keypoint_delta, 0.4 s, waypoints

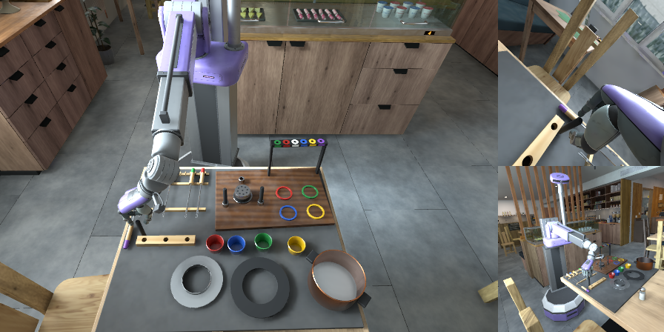R -320 742 467, -1 100 -1, -99 -1 -15, 12, tips 15 26 122, 15 69 123, 6 37 87, -8 31 78, -18 32 70. Base. Camera 841, 2 72 69, 100 -3 0

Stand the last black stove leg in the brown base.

R498501499495499501510500503t500505500i501493499m500499499r500499498l500500501
